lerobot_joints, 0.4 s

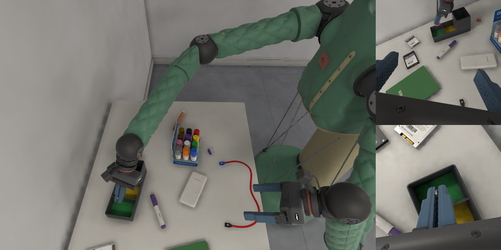R joints 83 -5 -96 55 -96 48 -5, 947 353 94, 29 46 -84, 90 -42 8, 3. L joints 3 27 39 144 61 -94 146, 537 468 297, 85 -25 -46, -46 -77 -44, 110. Torso joints 600. Base. Camera 727 701 917, -4 -63 -78, -100 6 0
{"right_j1.pos": 82.9, "right_j2.pos": -5.0, "right_j3.pos": -95.6, "right_j4.pos": 54.8, "right_j5.pos": -95.5, "right_j6.pos": 48.4, "right_j7.pos": -4.9, "right_grip.pos": 3, "left_j1.pos": 3.3, "left_j2.pos": 26.9, "left_j3.pos": 39.1, "left_j4.pos": 144.3, "left_j5.pos": 60.8, "left_j6.pos": -93.6, "left_j7.pos": 145.9, "left_grip.pos": 100, "t1.pos": 599.9, "forward.pos": 0.0, "left.pos": 0.0, "turn_left.pos": 0.0}

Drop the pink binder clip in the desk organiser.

{"right_j1.pos": 82.5, "right_j2.pos": -5.3, "right_j3.pos": -95.6, "right_j4.pos": 54.2, "right_j5.pos": -95.5, "right_j6.pos": 48.2, "right_j7.pos": -5.3, "right_grip.pos": 0, "left_j1.pos": 3.3, "left_j2.pos": 26.9, "left_j3.pos": 39.1, "left_j4.pos": 144.2, "left_j5.pos": 60.9, "left_j6.pos": -93.5, "left_j7.pos": 145.9, "left_grip.pos": 100, "t1.pos": 599.6, "forward.pos": 0.1, "left.pos": 0.0, "turn_left.pos": 0.0}
